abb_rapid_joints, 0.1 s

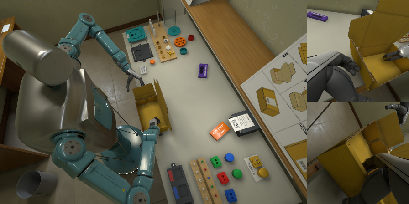R joints 53 49 -86 115 48 -38 -26, 387 -114 21, 34 -4 -94, 0 100 -5, 62, tips 15 8 125, 21 85 125, 4 85 125. L joints 73 75 -110 128 72 -16 66, 309 155 109, -35 -73 -59, -92 16 35, 69, tips 15 -5 124, 21 -88 126, 4 -88 125. Torso joints 341. Base. Camera 388 -440 993, 1 47 -88, 96 -26 -13
T_ROB_R: MoveAbsJ [53.3,49.4,-85.8,115.1,47.7,-38.1,-25.5], vmax, fine, tool0;
T_ROB_R: g_MoveTo 61.9;
T_ROB_R: Set_thumb [15.3,8.1,124.5];
T_ROB_R: Set_index [21.4,84.6,124.6];
T_ROB_R: Set_middle [3.8,85.4,125.5];
T_ROB_L: MoveAbsJ [73.4,75.3,-110.4,128.3,71.7,-15.9,66.1], vmax, fine, tool0;
T_ROB_L: g_MoveTo 68.6;
T_ROB_L: Set_thumb [15.0,-4.6,124.2];
T_ROB_L: Set_index [21.2,-87.8,125.7];
T_ROB_L: Set_middle [4.3,-88.5,125.2];
Set_torso [340.9];
Set_base [0.0,0.0,0.0];

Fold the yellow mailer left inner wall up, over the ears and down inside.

T_ROB_R: MoveAbsJ [52.8,48.4,-86.4,114.0,46.6,-39.1,-25.2], vmax, fine, tool0;
T_ROB_R: g_MoveTo 66.6;
T_ROB_R: Set_thumb [15.2,8.6,124.5];
T_ROB_R: Set_index [25.4,94.6,124.6];
T_ROB_R: Set_middle [3.8,85.6,125.5];
T_ROB_L: MoveAbsJ [54.2,76.8,-95.0,129.6,45.5,-10.3,77.3], vmax, fine, tool0;
T_ROB_L: Set_thumb [15.1,-4.7,124.2];
T_ROB_L: Set_index [21.8,-87.2,125.9];
T_ROB_L: Set_middle [3.9,-88.2,124.8];
Set_base [0.0,0.1,0.0];
